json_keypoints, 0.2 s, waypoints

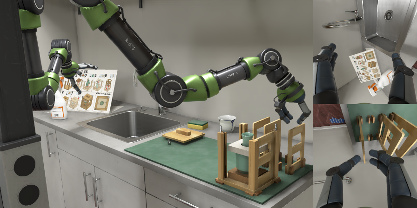R 669 -533 207, 42 8 -90, -3 100 8, 20, tips 0 -19 145, 12 18 146, -12 18 147. L 461 479 292, 82 16 -54, -57 18 -80, 126, tips 0 75 145, 12 -74 147, -12 -74 147. Base. Camera -443 -1083 559, 64 73 -23, 74 -67 -5
{"right": {"points": [618.2, -543.4, 315.4, 669.2, -553.2, 205.4, 667.9, -513.6, 208.5], "thumb": [0.0, -18.9, 145.1], "index": [11.5, 18.0, 146.5], "middle": [-11.5, 17.8, 146.9]}, "left": {"points": [362.1, 460.0, 357.0, 419.4, 492.8, 233.0, 502.3, 466.2, 350.3], "thumb": [0.0, 75.2, 145.4], "index": [11.5, -74.0, 146.6], "middle": [-11.5, -74.0, 146.6]}, "base": [0.0, 0.0, 0.000]}

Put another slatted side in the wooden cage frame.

{"right": {"points": [617.9, -543.7, 311.6, 669.1, -553.5, 201.8, 667.8, -514.1, 204.8], "thumb": [0.0, -19.0, 145.1], "index": [11.5, 17.6, 146.4], "middle": [-11.5, 17.4, 146.1]}, "left": {"points": [362.5, 460.1, 356.9, 419.8, 492.8, 232.8, 502.7, 466.3, 350.2], "index": [11.5, -74.1, 146.5], "middle": [-11.5, -74.1, 146.5]}}
